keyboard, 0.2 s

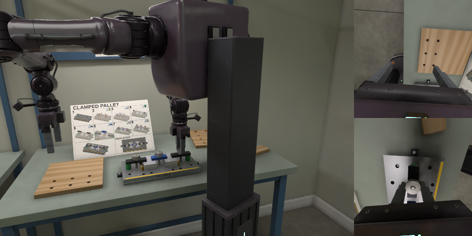R 7 434 1026, 0 100 0, 41 0 -91, 35. L -439 299 779, 0 100 0, -25 0 97, 102. Base. Camera 525, -1 27 96, 100 2 0

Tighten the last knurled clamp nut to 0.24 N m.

R> e24 x35
